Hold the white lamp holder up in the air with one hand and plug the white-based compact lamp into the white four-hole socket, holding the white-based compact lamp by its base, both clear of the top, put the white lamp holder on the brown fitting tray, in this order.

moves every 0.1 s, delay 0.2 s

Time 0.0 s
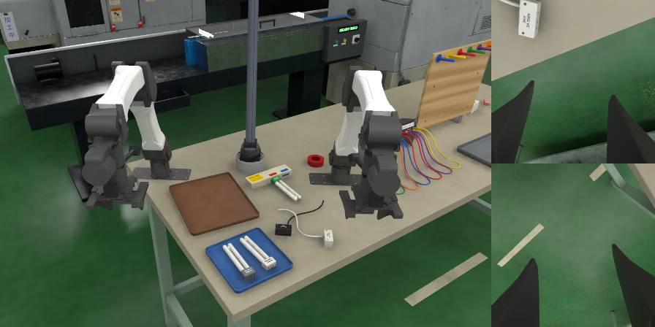C533 R425666459501600499600499495075 L573667452499600499600501496075

hold
R505500498499500499500
R512500495497499499500
R524502492495497498500
R537504489492494497477
R550506486490491497500
R561507484488489496500
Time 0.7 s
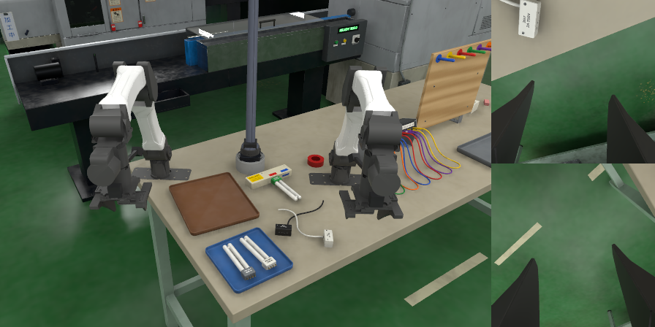C533 R429667459501600498600499498064 L573667452499600499600501496075

R567509481487488496500
R569512479487488496500
R570512477486488497500
R571513476485488497500
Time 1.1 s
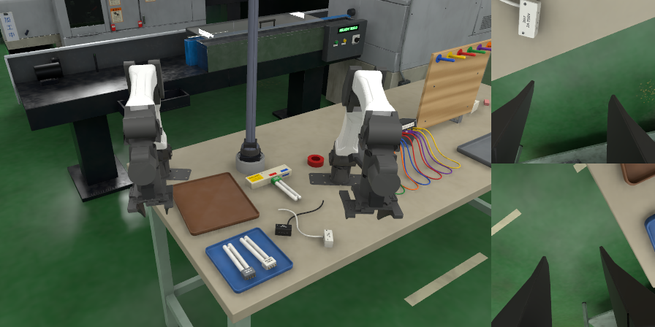C533 R446669457504599490599497512052 L573667452499600499600501496075

R572512476485488497500
R573510476485488496500
R573509475484486496500
R572508475484485497500
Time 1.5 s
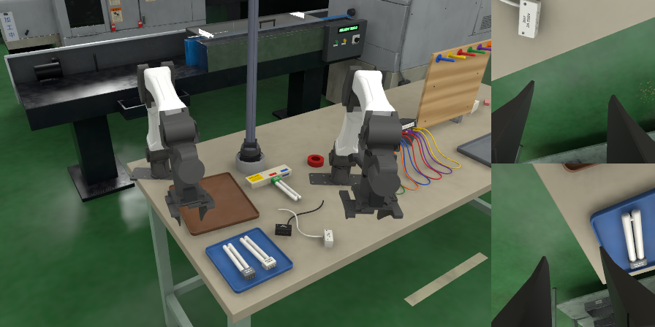C533 R467673453510598480596496527052 L573667452499600499600501496075

R572508476485484497500
R573508476485484497500
R569508479486485497500
R563509483487487497500
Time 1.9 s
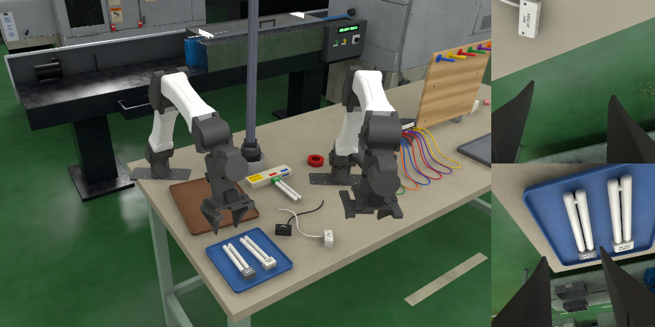C533 R490676448517594471590497543052 L573667452499600499600501496075

R551507486489489498500
R537505489491492499500
R524502490493495499500
hold
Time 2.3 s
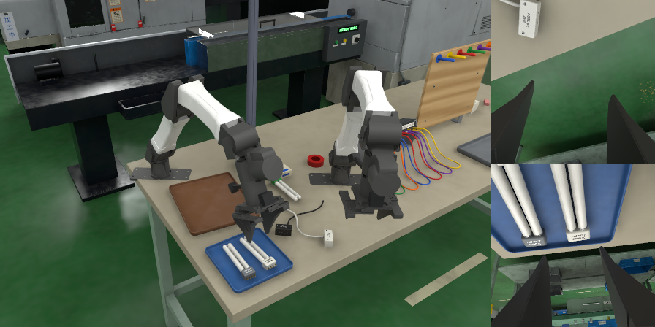C533 R508678445525590464583499555052 L573667452499600499600501496075

hold
hold
hold
R501505495500502499500
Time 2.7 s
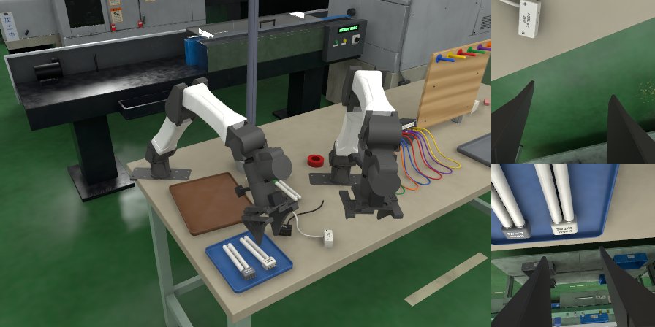C533 R513679443527588462582500558052 L573667452499600499600501496075

R500510493502504497500
R501518491503506496500
R501524488504507495500
R504529488503507495500
R505531489503506496500
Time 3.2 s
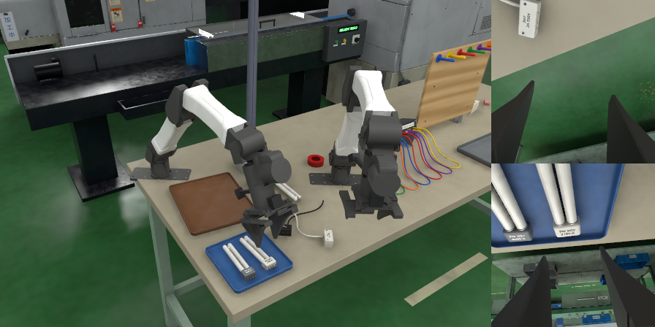C533 R512681442526589462583499556052 L573667452499600499600501496075

R506528490501504496500
R507523492
R506517493
R506512494
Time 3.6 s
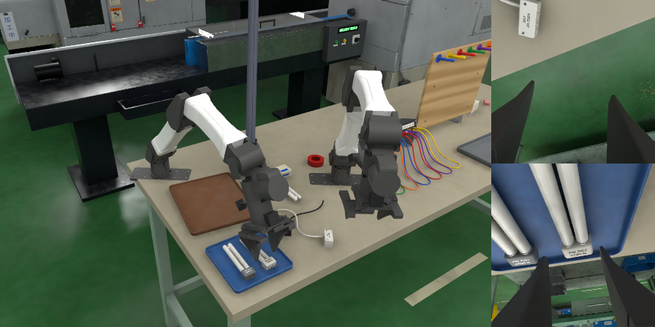C533 R512690439526590464586496551052 L573667452499600499600501496075

R505507495
hold
hold
hold
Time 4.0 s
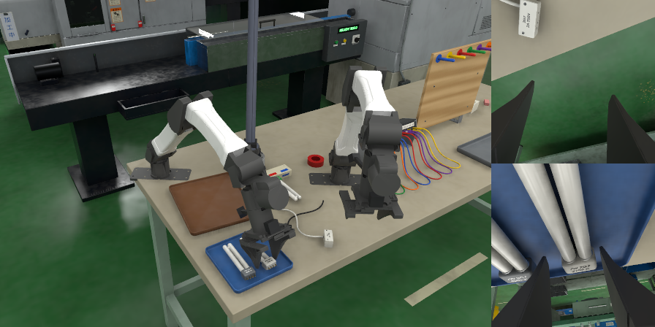C533 R512694438526589464586495550052 L573667452499600499600501496075

R502502499500500499460
R502502499501500499460
R502502499501500499460
hold
hold
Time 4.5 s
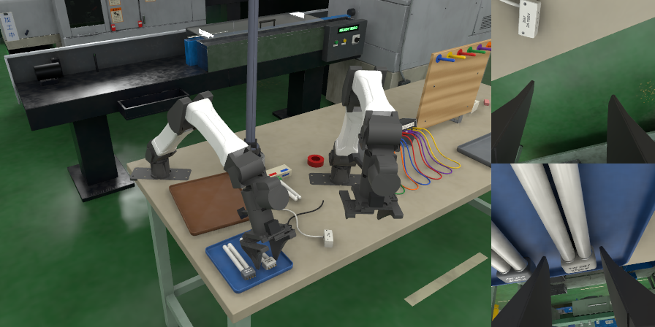C533 R513694438527589463586495550052 L573667452499600499600501496075

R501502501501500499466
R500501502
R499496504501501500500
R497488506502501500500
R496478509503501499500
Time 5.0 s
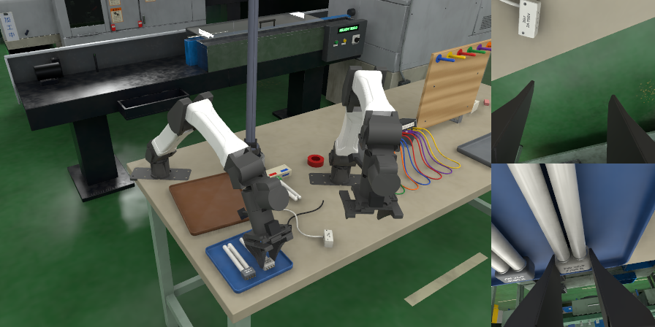C533 R513694437527589463586494550031 L573667452499600499600501496075

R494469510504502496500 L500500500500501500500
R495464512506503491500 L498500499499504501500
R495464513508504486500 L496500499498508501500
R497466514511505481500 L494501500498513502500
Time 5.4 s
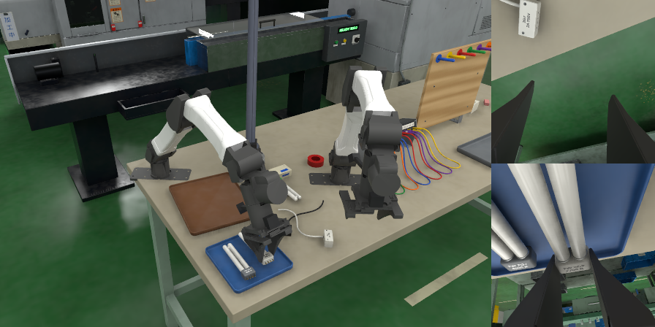C533 R512688439528589463586493550032 L573667452499600499600501496075

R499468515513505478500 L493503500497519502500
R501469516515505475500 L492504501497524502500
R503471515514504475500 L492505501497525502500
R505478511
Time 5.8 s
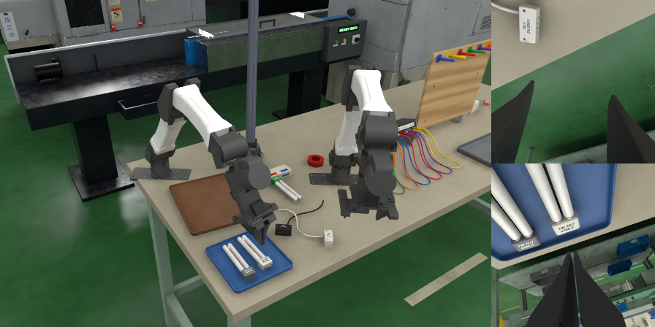C533 R509678441540586468587476544000 L571667453498600499599501486075

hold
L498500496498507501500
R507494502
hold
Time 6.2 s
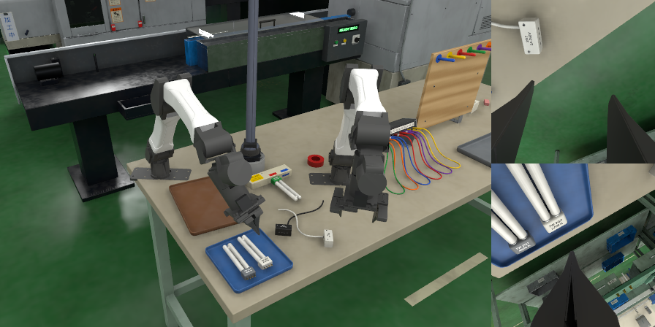C533 R508673444552582475583459538000 L570668454497600498595502469075

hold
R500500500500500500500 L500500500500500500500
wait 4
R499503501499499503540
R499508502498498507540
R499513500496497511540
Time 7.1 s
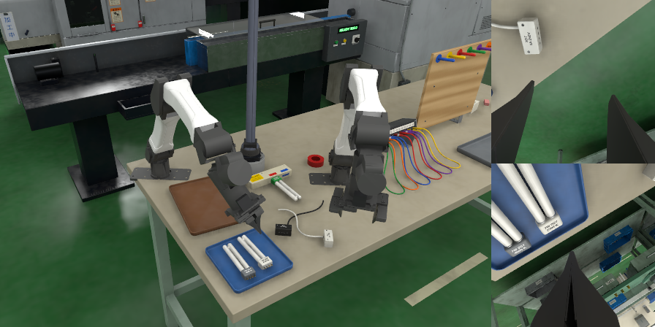C533 R509673444553581476582457538000 L570668454497600498595502467075

R499518497494497516519
R497523494491497521500
R495525493489497524500
R493525492489497525500
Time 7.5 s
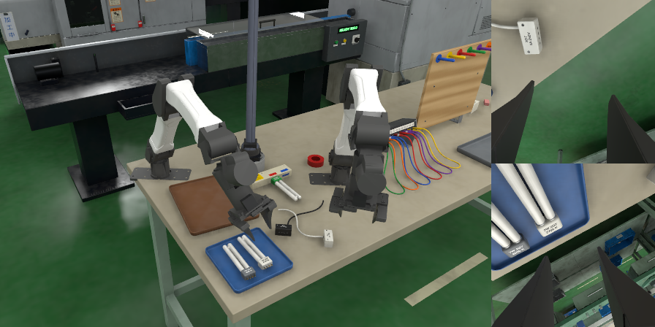C533 R511675444549583475583463541048 L570668454497600498595502467075

R491523492489497524500
R491518492491498520500
R490514494493498516500
R491508495
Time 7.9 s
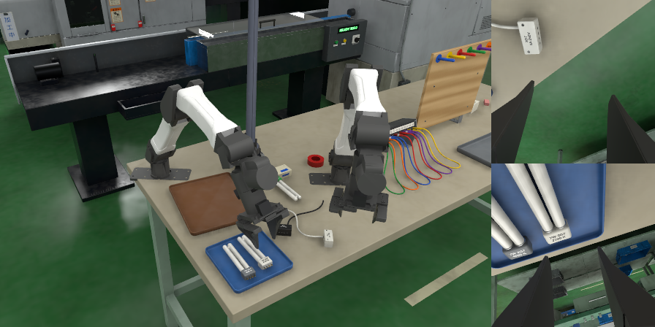C533 R512682443534588468587483547048 L570668454497600498595502467075

hold
R494503498
hold
hold
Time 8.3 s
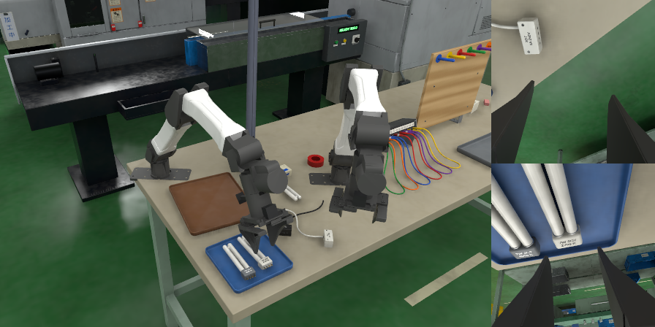C533 R511685441524590463587496548048 L570668454497600498595502467075

R498504497499500501500
R500507494498500500500
R501513492498500499500
R502519490498501499500
R503522489498501498500
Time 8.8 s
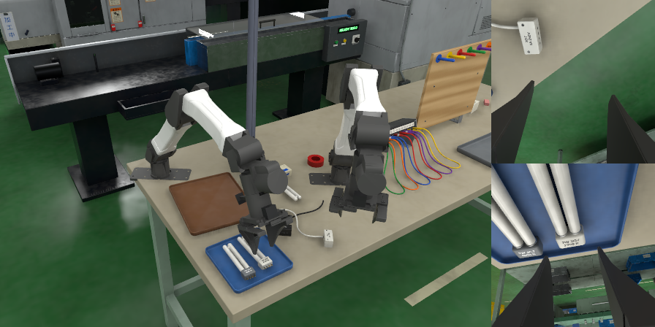C533 R510685441523590463588497548048 L570668454497600498595502467075

R504523490
R505519491498500497500
R505514492
R505508493
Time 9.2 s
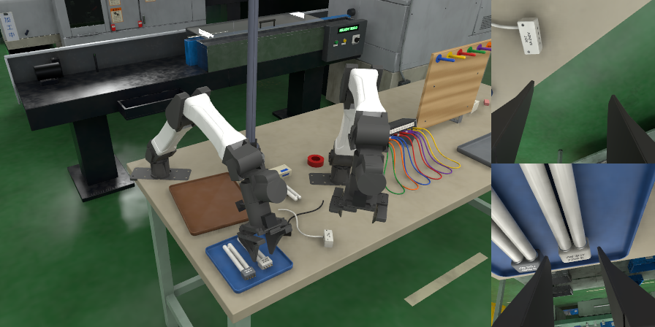C533 R510691440523590463588497547048 L570668454497600498595502467075

R504505494
hold
hold
R502503499500499499460
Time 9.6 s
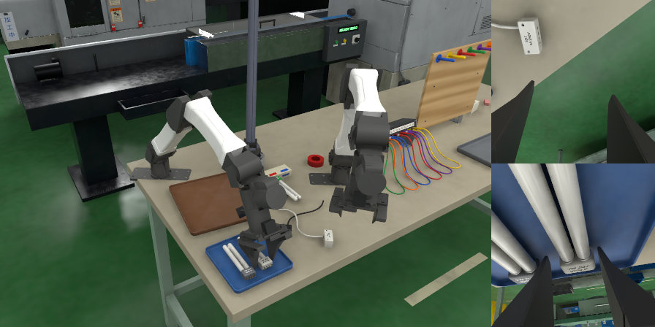C533 R511694438524589461588496547048 L570668454497600498595502467075

R502502499500499499460
R502502499500499499460
R502502499500499499490
R501501500500499500490
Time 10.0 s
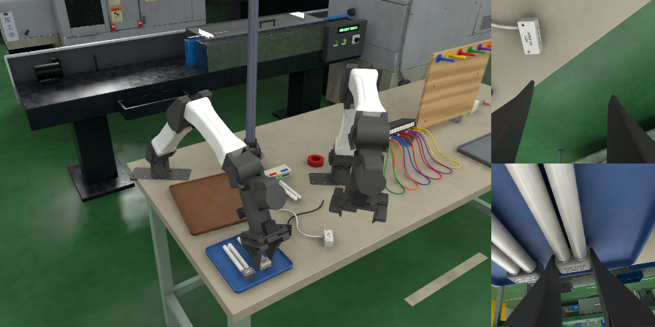C533 R511694438525589461588496547032 L570668454497600498595502467075

R500496502501500500490
R499488504
R497478506502501498500
R495470509504503496500
R496465511506504491500
R496465512509505486500
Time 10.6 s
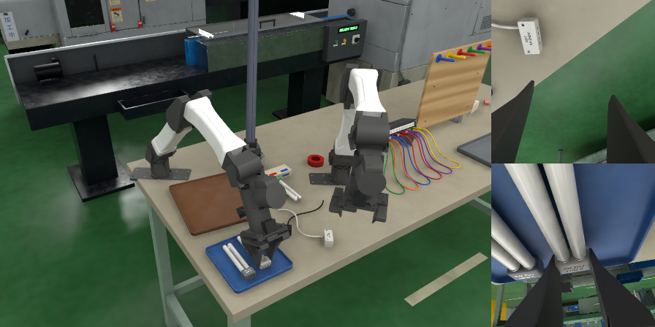C533 R511692438525589461588496547031 L570668454497600498595502467075

R498466513511505481500
R500468513513505477500
R502469515514504474500 L498500499499503501500
R503468516515504472500 L496501498498507501500
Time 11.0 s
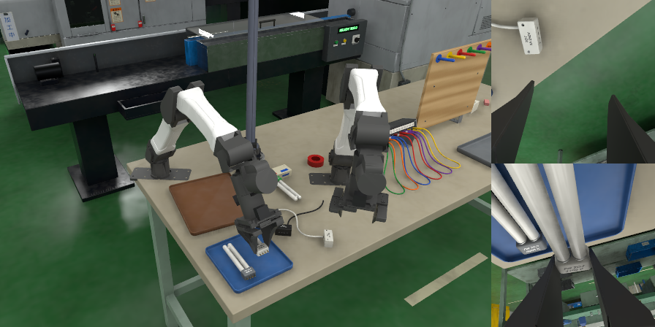C533 R509682439532587463589486543031 L570668454497600498595502467075

R505467516515504471500 L495503499498513502500
R506465515515504470500 L493504500497519502500
R507463514514504470500 L492505501497524502500
R507462514514504470500 L491506501497528502500
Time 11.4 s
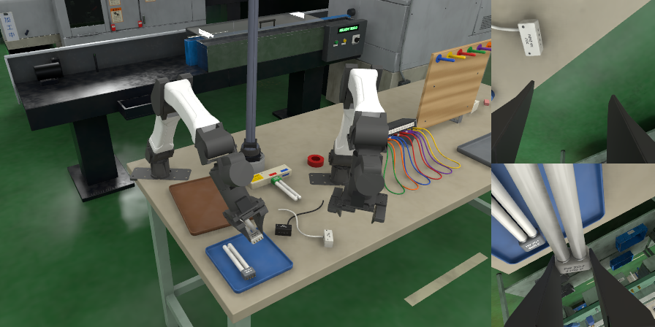C533 R506674443548583472586462535031 L569669454497600498593502464075

R506461513514504469500 L491506501497530502500
R506460513514504469500 L492507500497531501500
R505459513514504469500 L491506500497531501500
R505458512514504470500 L491506500496532501500
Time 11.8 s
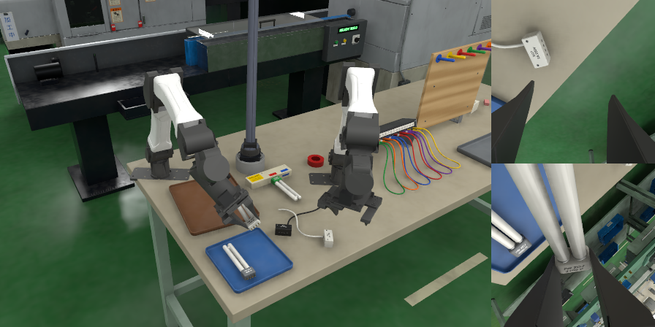C533 R505666446566572479575438523031 L567671456496600498583503444075

R504457511513504470500 L491506501496532502500
R504457511513504470500 L492506501497532502491
R503457510513504470500 L491507500497532502500
R503456510513504469500 L490507500497532502500
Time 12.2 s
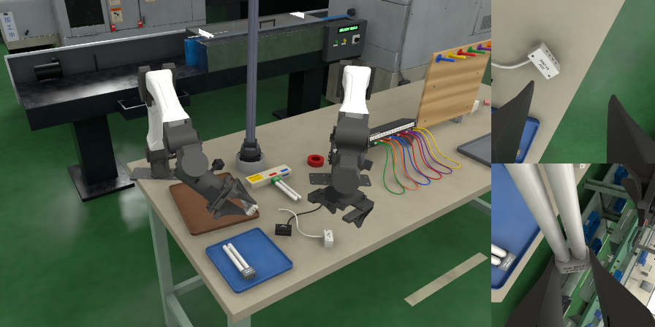C533 R504658450581556484558419509031 L565673458495600499564502423075

R502454508512504469500 L490507500497532502500
R500453508512504470500 L490507500496532502500
R499451507511504470500 L490507500496532502500
R498451507510504471500 L490506500497532502500
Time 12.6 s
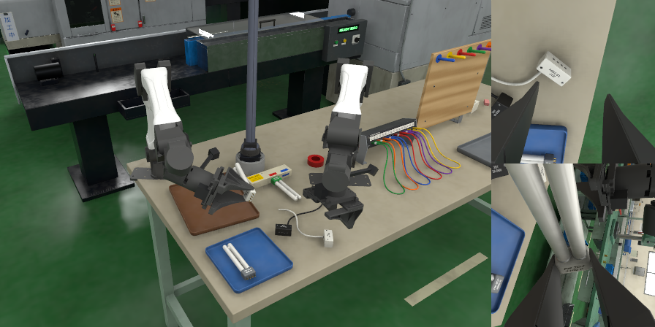C533 R503650454592537485537407493031 L562675459494600500540502408066

R497453506509504472500 L490505499497531502500
R496454504507505474500 L490505499497528502500
R496459504505504478500 L492504499497523502500
R496464504502503483500 L493502498497517501500
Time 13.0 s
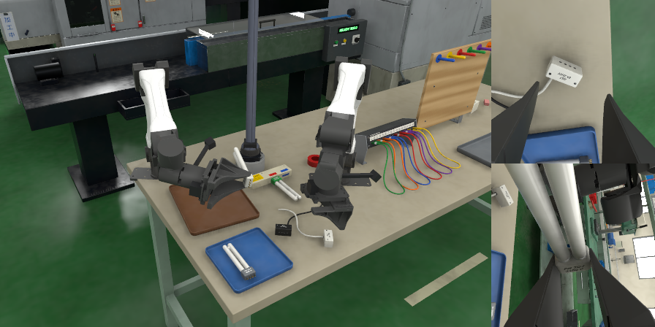C533 R502642456597517483513403478031 L560677461493600500513501401066

R497472504500501488500 L495501497498512501500
hold
hold
hold
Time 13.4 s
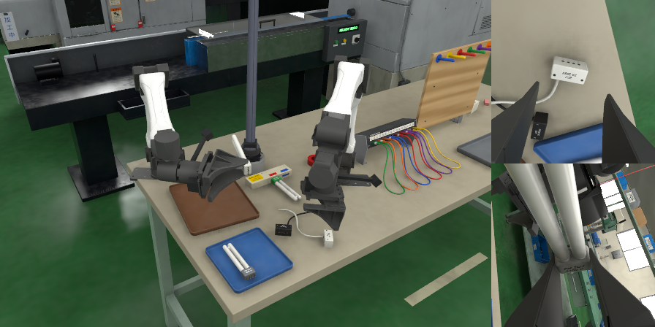C533 R502634457598501479496404472031 L558678462492600500495500400066

L498505499500502501500
L497512500502502501500
L496520501503502501500
L494527501504502501500
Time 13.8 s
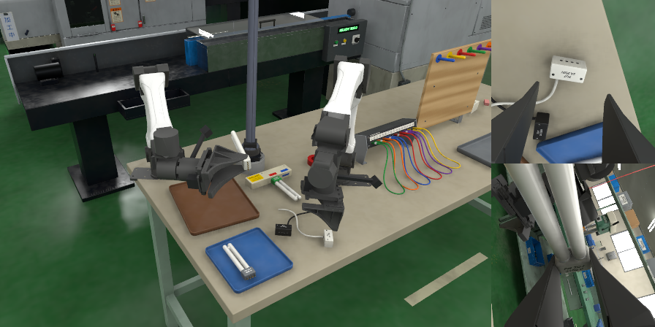C533 R501632457598498479492404472031 L558678461492600500492500400066

L494531499504502501500
L494533498
L494530497501501502500
L495525496
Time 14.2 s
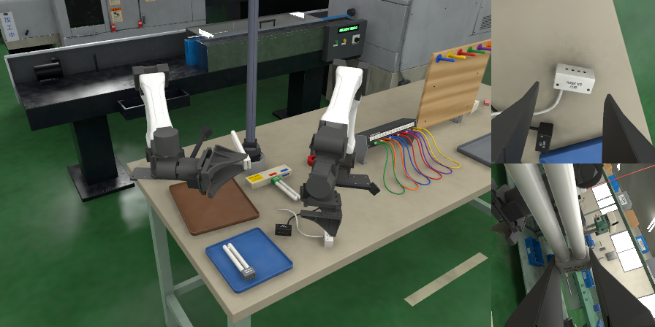C533 R501632457598498479492404472031 L558685463493600506491505401066

L495519495498500502500
L495513494
L496508495
hold
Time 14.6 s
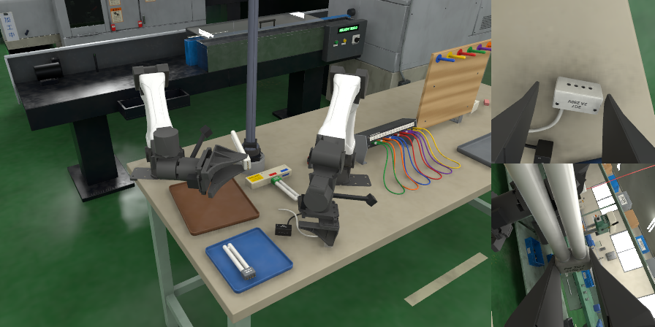C533 R501632457598498479492404472031 L557693463493599508490508401066

L497503497
hold
L498502499500500501460
L498502500500500501460
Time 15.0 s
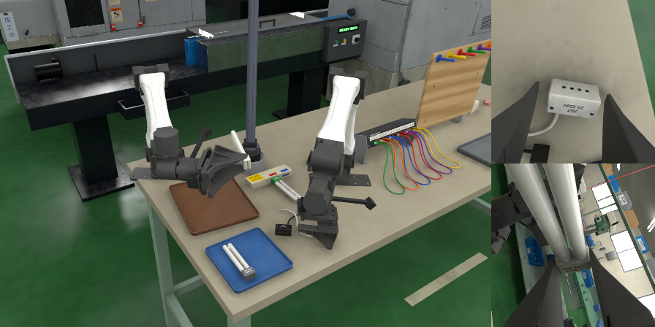C533 R501632457598498479492404472031 L557694462492599506490506401066

L499502500500499501460
L499502500500500500490
L499500500500500500490
L500495501501500500490
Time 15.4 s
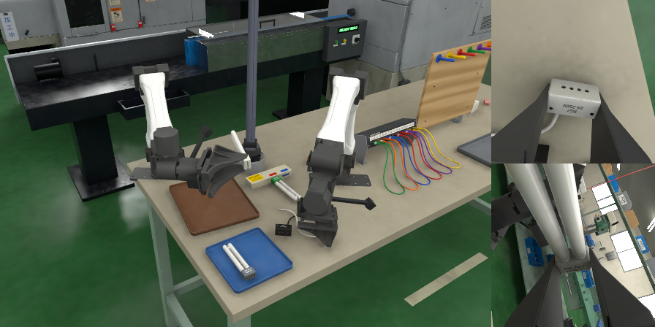C533 R501632457598498479492404472031 L556695462492599506490506401045

L501487503
L502479502501497501500
L501474501501494501500
L497477497499490504500
L492483494497485506500
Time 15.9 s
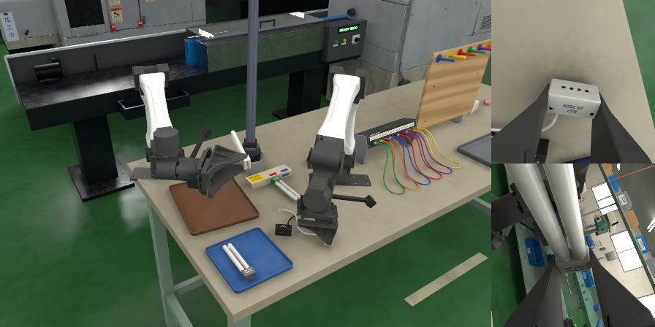C533 R501632457598498479492404472031 L557691461492600505491505401045

L487491494497481508500
L483497494497477510500
L479500491496474512500
L477500489496472514500
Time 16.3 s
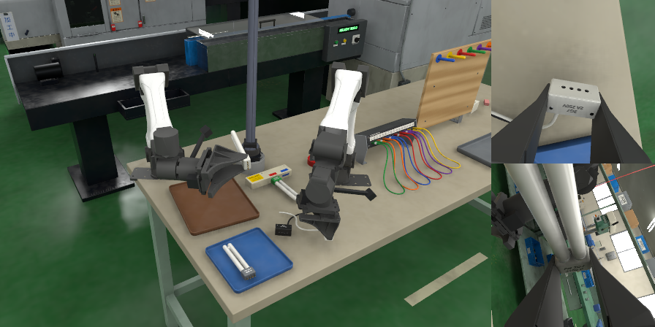C533 R501632457598498479492404472031 L555687460487599502502502400045

L475500487496472515500
L473499485496472516500
L471498484497472517500
L470497483498472518500
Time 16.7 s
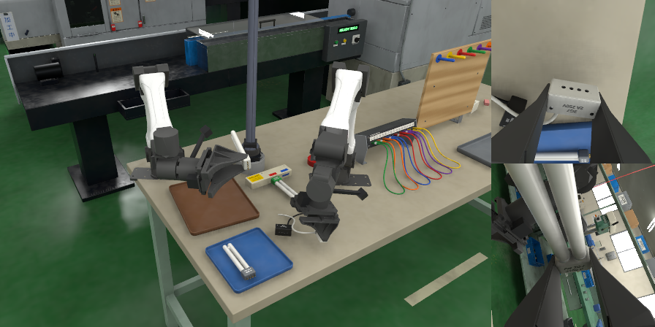C533 R501632457598498479492404472031 L550687458477597495525501403045

L470495483498473519500
L470494484499473519500
L469492484500474520500
L469490483501474521500
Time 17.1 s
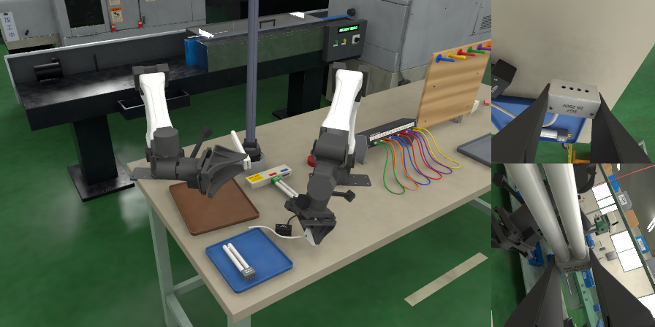C533 R501632457598498479492404472031 L543687454466593487547505412045

L468488483502475521500
L468486483502476522500
L467484484503477523500
L468482484504477523500
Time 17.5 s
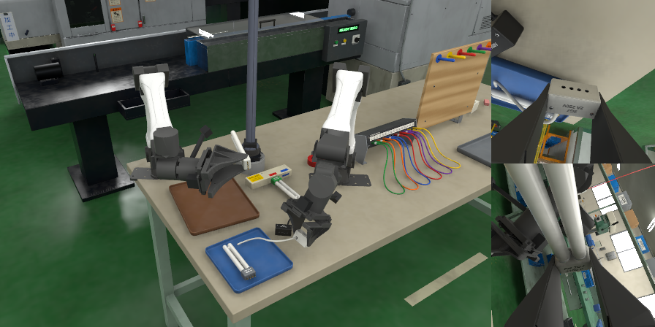C533 R501632457598498479492404472031 L536685451455587479564515425045

L468479484505478524500
L468477484506479525500
L469475485507480525500
L469473486507481526500
